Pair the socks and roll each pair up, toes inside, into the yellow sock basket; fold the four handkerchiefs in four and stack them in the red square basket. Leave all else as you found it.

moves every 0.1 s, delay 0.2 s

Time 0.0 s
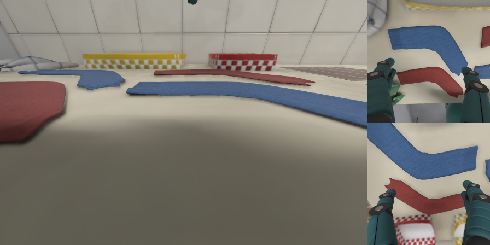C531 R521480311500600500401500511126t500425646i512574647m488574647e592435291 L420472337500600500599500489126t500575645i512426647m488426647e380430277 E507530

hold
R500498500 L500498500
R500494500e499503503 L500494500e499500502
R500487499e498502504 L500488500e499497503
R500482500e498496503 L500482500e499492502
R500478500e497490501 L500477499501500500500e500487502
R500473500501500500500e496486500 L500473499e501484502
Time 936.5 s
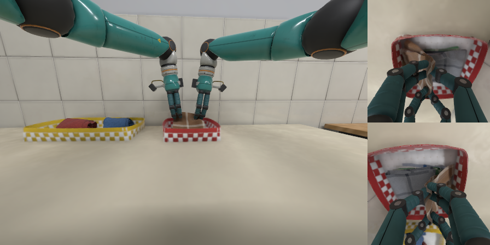C512 R515521375484599501505502400000t500493646i512505647m488506648e568475314 L493523374515599504496497600000t500508643i512492644m488492645e445468309 E497512

L500500502
R500501500501500499500
hold
hold
R500493499 L500493500
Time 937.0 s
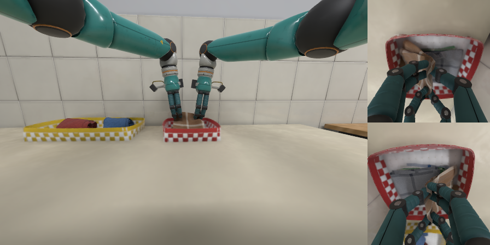C512 R515521377485599502505503400000t500493646i512505647m488506648e565474314 L494523376515599504496497600000t500508643i512492644m488492645e450468308 E497512

R500486499 L500486499
R500482498 L500482498
R500483498 L500484497
R500483498 L500483497
R500484497 L499484497
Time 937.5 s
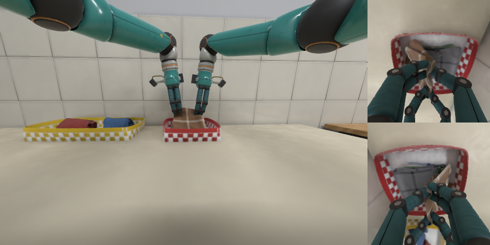C512 R515516377485599503505503400000t500493646i512505647m488506648e565472314 L494517376515599504496497600000t500508643i512492644m488492645e449466308 E497512

R500484497499500500500 L500484496499500500500
R501484496 L500484496
R500485495498500500500 L500485495499500500500
R501486495e500489500 L500486495498500500500
R500487494 L500487494
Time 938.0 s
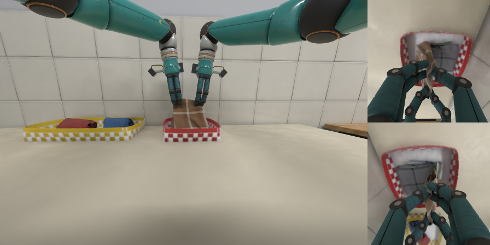C512 R516507375485599502505502400000t500493646i512505647m488506648e565468314 L494509374515599503495498600000t500508643i512492644m488492645e448461308 E497512

R501490493499500500500 L500490493499500500500
R500494492 L500494491
R500496491 L500497490499500500500
R501500489 L500500489
R501503489 L501503489
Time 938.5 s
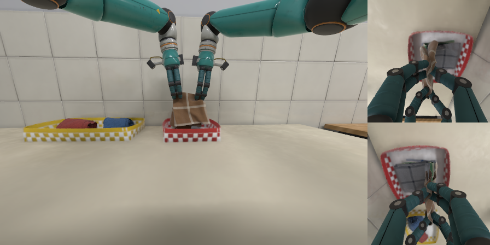C512 R516502371485599500505500400000t500493646i512505647m488506648e567465314 L494503370515599501496499600000t500508643i512492644m488492645e446458307 E497512

R501505489499501500500 L501504489
R500505488 L500506488
R500507487499500500500 L500507487499500499500
R500508487 L501509487
R501510487499500501500 L500509487498500500500
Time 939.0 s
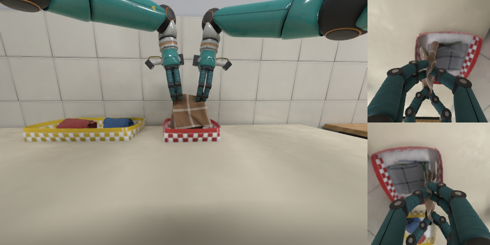C512 R516504364485599499505500400000t500493646i512505647m488506648e573467313 L494506364515599501495500600000t500508643i512492644m488492645e438459307 E497512

R501510487498500500500 L500510487
R501510488 L500511487
R500511488499500500500 L500511487499500500500
R501510487499500500500 L500510488498500500500
R501510487498500500500 L501510488
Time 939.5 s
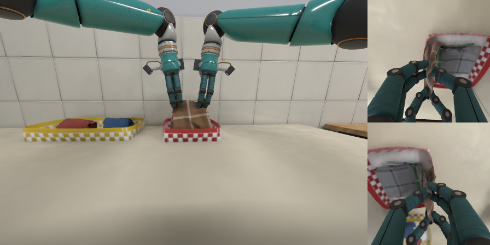C512 R516509358485599497505498400000t500493646i512505647m488506648e579471312 L494511356516599499495502600000t500508643i512492644m488492645e432462307 E497512

R501509488 L501509487499500500500
R500508488e508502498 L500508488499500500500
R500506488499500500500 L500507488498500499500
R501506488 L501506488
R501506489499500500500 L501505489499500500500
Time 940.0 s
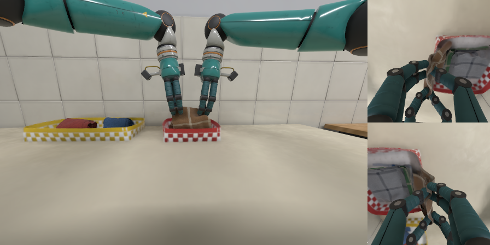C512 R516514351485599495505496400000t500493646i512505647m488506648e583475311 L495516350516599497495504600000t500508643i512492644m488492645e427465307 E497512

R501506489499500500500 L500506489
R501506489498500500500 L500507488499500500500
R500506488 L500507488498500500500e495501499
R500507488 L500506489e496499499
R501507489499500500500 L500506489499500500500
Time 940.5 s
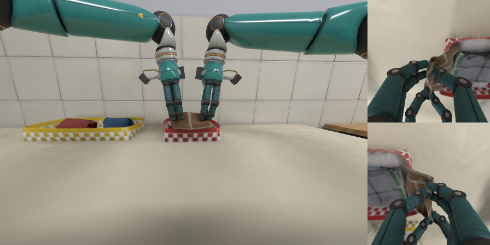C512 R517517345485599493505494400000t500493646i512505647m488506648e587476309 L495519344516599495495506600000t500508643i512492644m488492645e424467306 E497512

R501508489 L500508489
R500509489498500500500 L500509489499500500500
R501509489 L501509489498500500500
R501509489 L501510489
R501509489499500500500 L501510489
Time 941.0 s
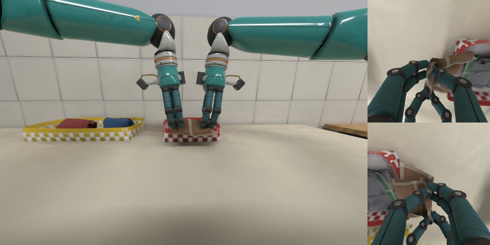C512 R517521338485598491505492400000t500493646i512505647m488506648e590479308 L495523337516598493495508600000t500508643i512492644m488492645e421468306 E497512

R500510489498500500500 L500509489499500500500
R500510490 L500509490
R501509490499500500500 L500509490498500499500
R501508491498500500500 L500509491
R500508491 L500508491498500500500
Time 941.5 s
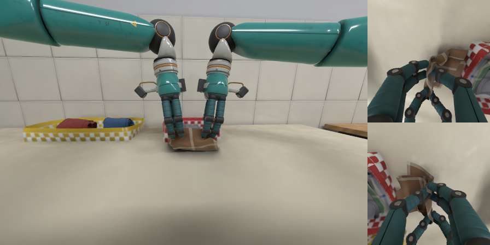C512 R517526333485598489505490401000t500493646i512505647m488506648e592482307 L495528332516598491495510599000t500508643i512492644m488492645e420470305 E497512

R500508492498500500500 L500508492
R501508492 L501508492498500500500
R501508492499500500500 L500508492
R500507493499500500500 L500508493499500500500
R500504496 L500505496499500500500
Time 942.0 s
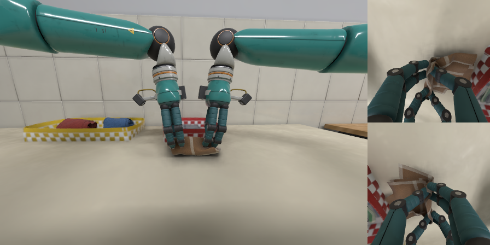C512 R518531328485598487505487401000t500493646i512505647m488506648e594485306 L496533327516598488495513599000t500508643i512492644m488492645e418473305 E497512

R500502499499500500500
hold
hold
R500502498 L500502498
R500505497499500500500 L500505497499500500500
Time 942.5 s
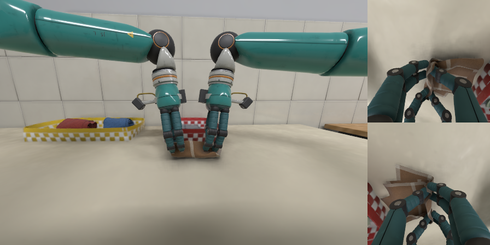C512 R518532327485598485505486401000t500493646i512505647m488506648e594486305 L496534326516598487495514599000t500508643i512492644m488492645e418474305 E497512

R501506497 L500506497
R501505497499500500500 L500505497499500500500
R500503498 L500503498
R500502499
L500501500
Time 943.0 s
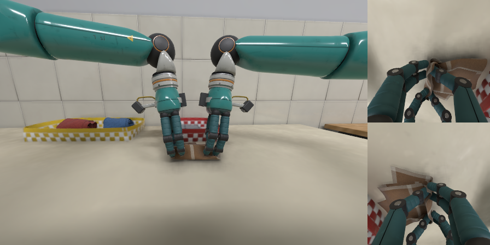C512 R518535325485598484505484401000t500493646i512505647m488506648e594488305 L496536324516598486495515599000t500508643i512492644m488492645e418476305 E497512

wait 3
R500501500 L500501500
R500503500 L500503500
R500504499 L500504499
R500505499 L500504499
R500505499 L500504499
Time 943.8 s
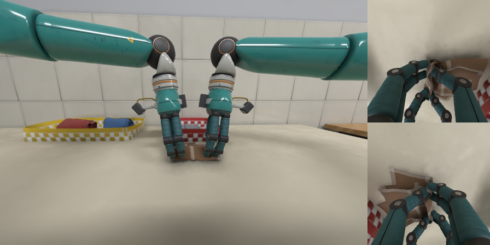C512 R518535325485598484505484401000t500493646i512505647m488506648e595488305 L496537324516598485495515599000t500508643i512492644m488492645e418476305 E497512

R500505499 L500505499t500493497
R500500500 L500500500
L500499501
hold
hold
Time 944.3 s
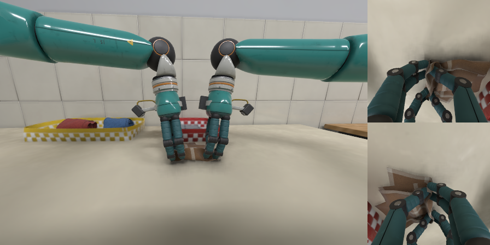C512 R518536325485598484505485401000t500493646i512505647m488506648e595489305 L496538324516598486495515599000t500508643i512492645m488492645e418477305 E497512

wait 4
R501502500 L500501500
hold
L500502500
hold
R500502500
R500502499 L500501499
R500502498 L500502498
R501502496 L500502497
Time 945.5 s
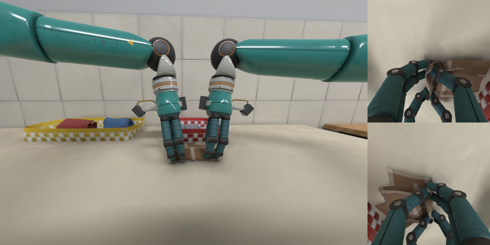C512 R518536325485598484505485401000t500493646i512505647m488506648e595489305 L496538324516598486495515599000t500508643i512492645m488492645e418477305 E497512

R501502495 L500501495
R501501494 L500501494
R500501494 L500501494
R500501493 L500501494
R500501493 L500501494
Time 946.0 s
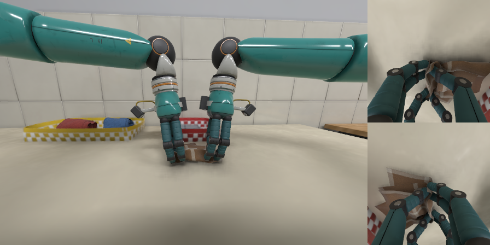C512 R518536322485598484505485401000t500493646i512505647m488506648e595489304 L496539321516598486495515599000t500508643i512492645m488492645e417477305 E497512

R501501493 L500501493
R501501493 L500501493
R500501493 L500501493
R500501493 L500501494
R501501493 L500501494
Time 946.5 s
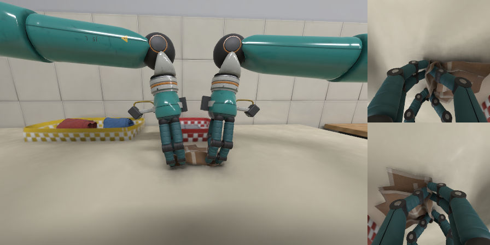C512 R518536319485598484505485401000t500493646i512505647m488506648e597489304 L496539318516598486495515599000t500508643i512492645m488492645e416477304 E497512

R501500494 L500501494
R501501494 L500501494
R500501494 L500501494
R500501495 L500501495
R501501496 L500501496
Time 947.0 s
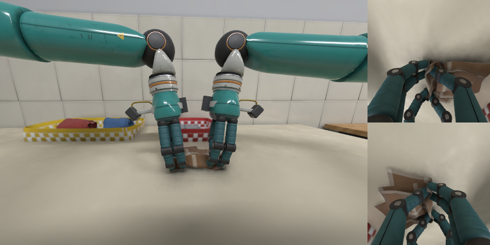C512 R518536316485598484505485401000t500493646i512505647m488506648e598489303 L496539315516598486495515599000t500508643i512492645m488492645e415477304 E497512

hold
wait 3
L500499500
L500497500t500497499i500502499m500503499
L500497500t500507502i500493501m500493501
L500497500t500509503i500492502m500492502
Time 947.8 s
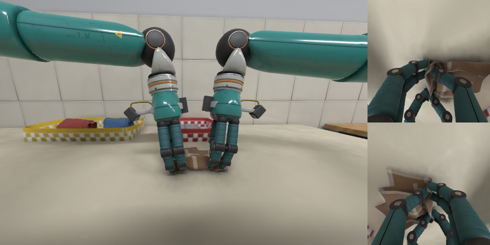C512 R518536314485598484505485401000t500493646i512505647m488506648e598489303 L497538313516598486495515599000t500508643i512492645m488492645e415477304 E497512

L500497500t500517503i500485502m500485502
L500497501t500516502i500489502m500489501
L500495501t500514500i500493500
L500492500t500509500
L500487500t500501500
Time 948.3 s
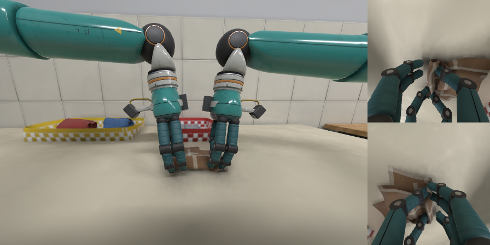C512 R518536314485598484505484401000t500493646i512505647m488506648e598489303 L496537313516598486495515599026t500522646i512480647m488480647e415476304 E497512

L499484501t500497500i500499500
L499483502t500495500
L499484501
R500500499501500500500 L500485502
R500500499502500500500 L499486504500501500500t500500499i500499500m500499500
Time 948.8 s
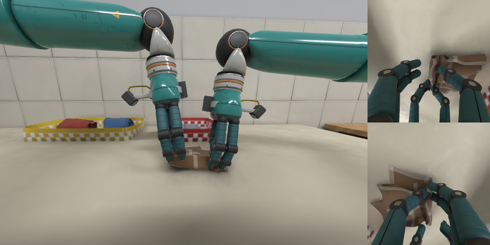C512 R518536314485598484505484401000t500493646i512505647m488506648e598489303 L496530314516598486495515599033t500527646i512477646m488477647e415473304 E497512

R500499499504500500500 L499489507500507500500t500501500
R499499499505500501500 L500493509501512499500
R499499500505500501500 L500495510501515498500
R500499500505500500500 L500497511501516498500i500499500m500499499
R500498499506500500500 L500498512501516499500
